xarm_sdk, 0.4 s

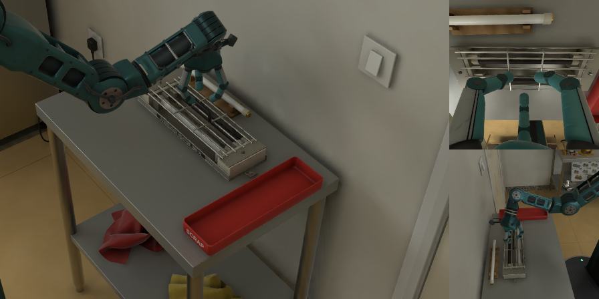R 580 -141 112, 0 0 -100, -73 -68 0, 43, tips 0 -30 153, 26 15 152, -26 15 152. Base. Camera -585 -931 1228, 63 38 -68, 55 -83 4
arm.set_servo_cartesian([579.7, -140.8, 112.3, -179.9, 0.2, -46.9])
arm.set_gripper_position(247)
arm.move_thumb(0.0, -30.1, 152.6)
arm.move_index(25.7, 14.8, 152.0)
arm.move_middle(-25.7, 14.8, 152.0)
base.move(0.0, 0.0, 0.0)

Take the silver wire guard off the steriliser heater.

arm.set_servo_cartesian([575.5, -142.4, 72.5, -179.8, 0.0, -47.2])
arm.set_gripper_position(251)
arm.move_thumb(0.0, -30.7, 151.9)
arm.move_index(25.9, 15.1, 152.1)
arm.move_middle(-25.9, 15.1, 152.1)
